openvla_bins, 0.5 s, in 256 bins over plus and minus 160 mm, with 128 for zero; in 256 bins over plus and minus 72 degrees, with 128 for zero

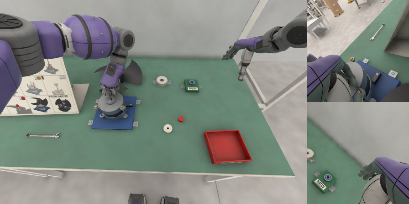R 301 -133 492, 0 57 82, -15 -81 56, 96, tips 15 -12 123, 21 106 124, 4 106 125, -13 107 122. L -175 -50 578, -2 52 86, 45 -76 47, 6, tips 18 -32 107, 18 -62 108, 6 -44 74, -10 -40 66. Base. Head 4 55. Camera 536, 0 -57 -82

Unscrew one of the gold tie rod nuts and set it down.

128 128 128 128 128 128 255 128 128 128 128 128 128 128 128 128 128 128 128 128 128 128 129 128 127 3 128 128 128 129 134 128 128 128 128 128 128 128 128 128 128 128 128
